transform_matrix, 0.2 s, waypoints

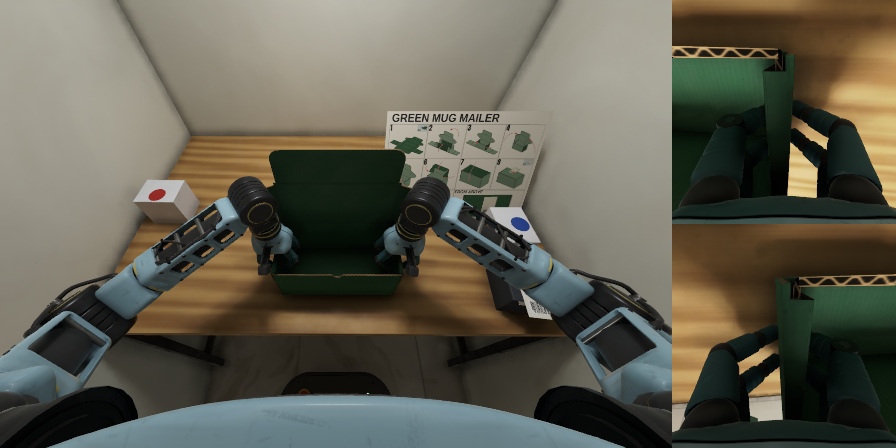R 404 -138 841, 1 7 -100, 1 100 7, 3, tips 19 -10 127, 19 9 127, -19 9 127, -19 -10 128. L 407 130 840, 0 -7 -100, 0 100 -7, 2, tips 19 11 129, 19 -7 130, -19 -7 130, -19 11 130. Base. Head 0 54. Camera 125 0 1385, 58 0 -81, 0 -100 0
right matrix: -1.000 0.012 0.007 0.404 0.013 0.997 0.075 -0.138 -0.006 0.075 -0.997 0.841; gripper: 0.003; thumb: 0.019 -0.010 0.127; index: 0.019 0.009 0.127; middle: -0.019 0.009 0.127; ring: -0.019 -0.010 0.128
left matrix: -1.000 0.003 0.003 0.407 0.003 0.998 -0.069 0.130 -0.003 -0.069 -0.998 0.840; gripper: 0.002; thumb: 0.019 0.011 0.129; index: 0.019 -0.007 0.130; middle: -0.019 -0.007 0.130; ring: -0.019 0.011 0.130
base: 0.000 0.000 0.000
head: -0.001 0.948

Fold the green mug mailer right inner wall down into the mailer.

right matrix: -1.000 0.010 0.006 0.406 0.010 0.997 0.077 -0.137 -0.005 0.077 -0.997 0.840; gripper: 0.000; thumb: 0.019 0.013 0.113; index: 0.019 -0.021 0.106; middle: -0.019 -0.019 0.109; ring: -0.019 0.027 0.097
left matrix: -1.000 0.005 0.000 0.409 0.005 0.997 -0.071 0.129 0.000 -0.071 -0.997 0.838; gripper: 0.000; thumb: 0.019 -0.018 0.111; index: 0.019 0.035 0.092; middle: -0.019 0.033 0.093; ring: -0.019 -0.032 0.094
base: 0.031 0.000 0.000
head: 0.002 0.947
